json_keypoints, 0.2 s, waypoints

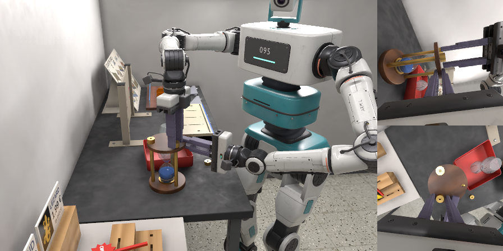R 515 -1 185, 0 0 -100, -87 -49 0, 35. L 472 -26 161, 44 -90 0, 0 0 100, 10. Base. Camera 977 748 645, -51 -75 -42, -83 56 0
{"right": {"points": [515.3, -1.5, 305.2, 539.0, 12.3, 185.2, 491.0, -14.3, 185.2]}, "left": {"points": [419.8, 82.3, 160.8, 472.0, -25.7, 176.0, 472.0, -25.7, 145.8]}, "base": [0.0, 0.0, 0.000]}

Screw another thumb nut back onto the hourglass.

{"right": {"points": [514.8, -0.7, 305.2, 529.4, 22.5, 185.2, 499.1, -23.3, 185.2]}, "left": {"points": [419.7, 82.4, 160.2, 472.1, -25.4, 171.8, 472.2, -25.6, 150.4]}}
